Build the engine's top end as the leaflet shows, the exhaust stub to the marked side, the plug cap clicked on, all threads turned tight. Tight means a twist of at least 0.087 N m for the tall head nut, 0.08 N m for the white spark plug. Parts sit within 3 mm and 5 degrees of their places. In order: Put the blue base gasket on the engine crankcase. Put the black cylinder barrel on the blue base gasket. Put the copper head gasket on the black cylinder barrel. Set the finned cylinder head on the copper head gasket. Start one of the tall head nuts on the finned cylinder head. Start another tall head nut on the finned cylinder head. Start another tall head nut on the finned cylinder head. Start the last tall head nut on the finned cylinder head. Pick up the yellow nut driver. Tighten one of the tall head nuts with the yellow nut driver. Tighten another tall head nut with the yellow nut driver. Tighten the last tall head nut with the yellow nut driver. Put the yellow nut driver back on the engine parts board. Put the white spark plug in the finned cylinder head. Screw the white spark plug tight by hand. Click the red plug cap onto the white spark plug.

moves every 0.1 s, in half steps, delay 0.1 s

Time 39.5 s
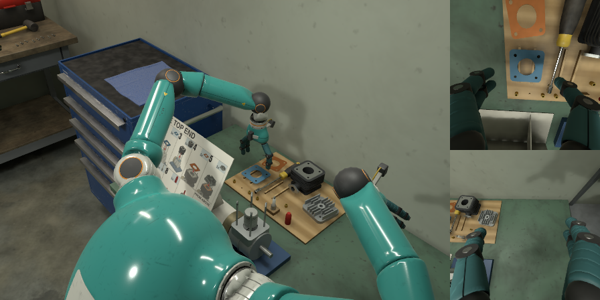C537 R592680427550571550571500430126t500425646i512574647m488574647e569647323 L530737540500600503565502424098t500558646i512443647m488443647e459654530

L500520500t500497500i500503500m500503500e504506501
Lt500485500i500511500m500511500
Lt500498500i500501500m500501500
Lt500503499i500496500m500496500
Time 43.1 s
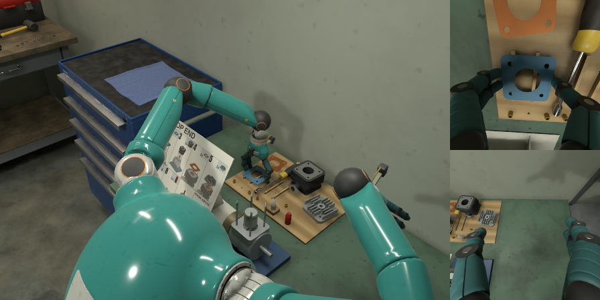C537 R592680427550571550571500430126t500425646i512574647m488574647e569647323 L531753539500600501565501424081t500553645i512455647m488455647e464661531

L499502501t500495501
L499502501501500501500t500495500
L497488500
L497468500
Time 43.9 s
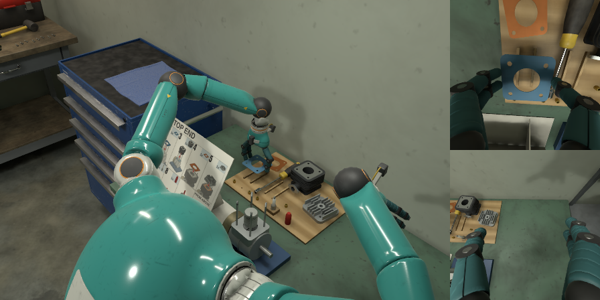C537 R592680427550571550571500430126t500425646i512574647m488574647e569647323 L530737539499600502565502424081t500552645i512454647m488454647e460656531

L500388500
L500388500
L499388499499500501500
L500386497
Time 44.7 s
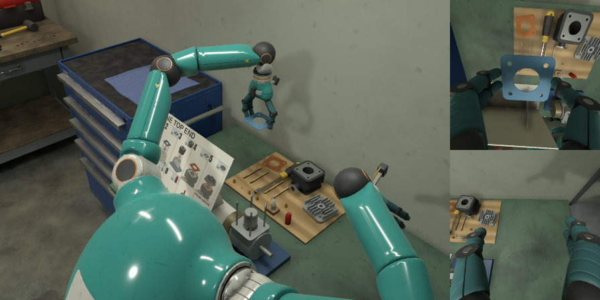C537 R592680427550571550571500430126t500425646i512574647m488574647e569647323 L530689537499600502565502424081t500552645i512454647m488454647e457639523

L484458407e480480490
L481482396e479494500
L482496392e486502504
L480500391e493500502
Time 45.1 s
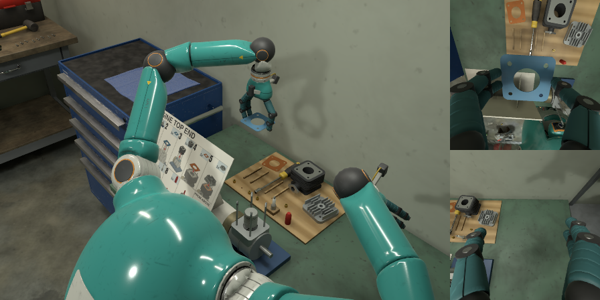C537 R592680427550571550571500430126t500425646i512574647m488574647e569647323 L526681517499600503565503424081t500552645i512454647m488454647e453634520

L482500389e501498499
L482500389500500500500e513500498
L480502388e519496493
L482502389e528496490
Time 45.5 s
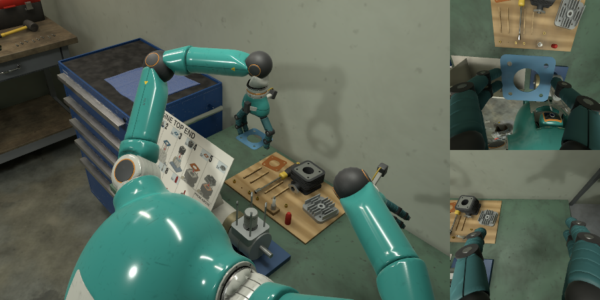C537 R592680427550571550571500430126t500425646i512574647m488574647e569647323 L522681493499600504565504424081t500552645i512454647m488454647e453634520

L482500389499500501500e535490483
L482500389e543490479
L482498386e544484472
L480502388e552488469
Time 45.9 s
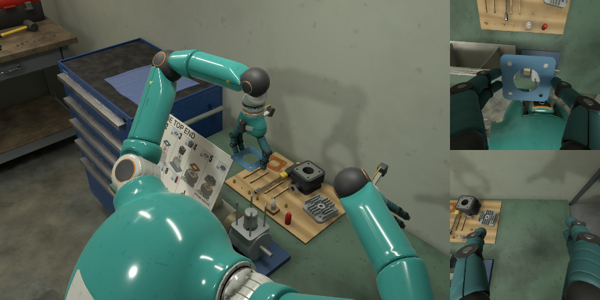C537 R592680427550571550571500430126t500425646i512574647m488574647e569647323 L517681470498600504565504424081t500552645i512454647m488454647e460632516

L482512389500498500500e561494466
L484526396e566502466
L488552424
L495576458
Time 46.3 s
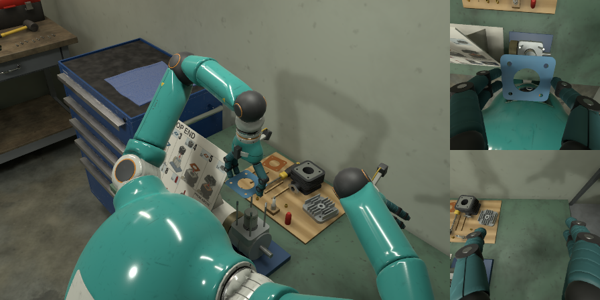C537 R592680427550571550571499430126t500425646i512574647m488574647e569647324 L513685447498600504566505425081t500552645i512454647m488454647e473630509

L498574485
L500552497
L500526500
L500510500
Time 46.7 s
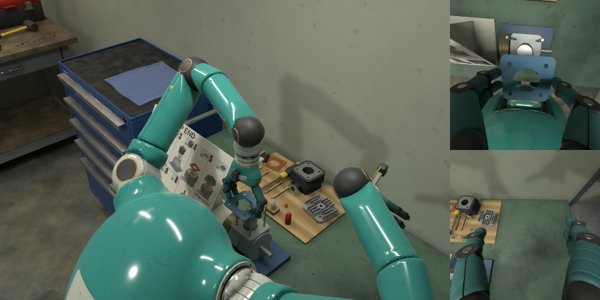C537 R592680427550571550571500430126t500425646i512574647m488574647e569647323 L512698444498600504566504425081t500552645i512454647m488454647e479634508

hold
hold
L503500503
L506500508500502500500
L512500516
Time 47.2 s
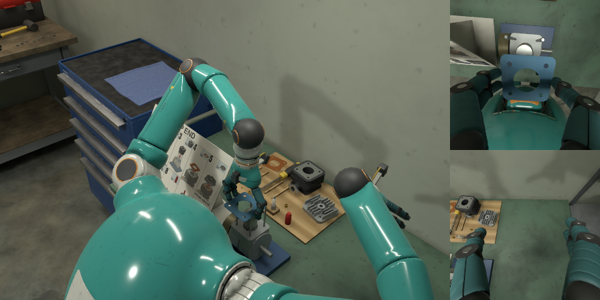C537 R592680427550571550571500430126t500425646i512574647m488574647e569647323 L513698444498600504566504425081t500552645i512454647m488454647e479634508

L517500523499502499500
L518502527
L518504527500502497500
L514508521
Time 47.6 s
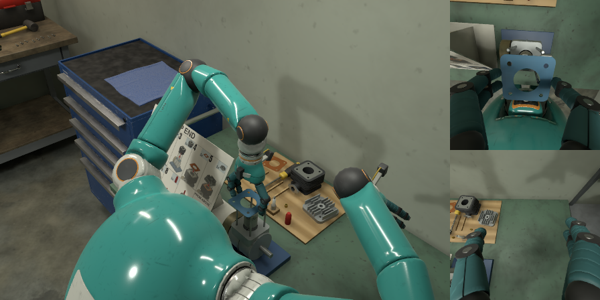C537 R592680427550571550571500430126t500425646i512574647m488574647e569647323 L516699448498600503565503424081t500552645i512454647m488454647e479637511

L508510512
L503510506
L501508501e499496499
hold
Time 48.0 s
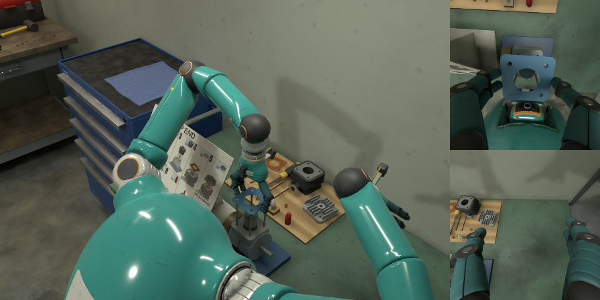C537 R592680427550571550571500430126t500425646i512574647m488574647e569647323 L518701451499600503564503423081t500552645i512454647m488454647e478639513

hold
hold
hold
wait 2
L500504500
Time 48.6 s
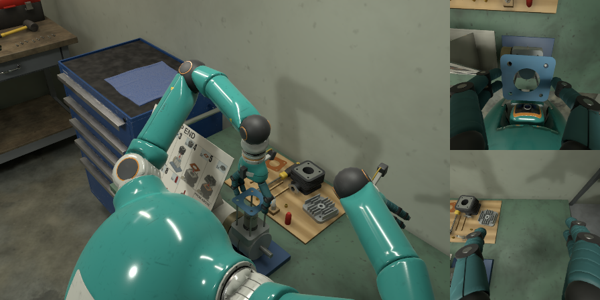C537 R592680427550571550571500430126t500425646i512574647m488574647e569647323 L518701451499600503564503423081t500552645i512454647m488454647e478638513

L500506500
L500508500499500499500
L499508499
L500508500
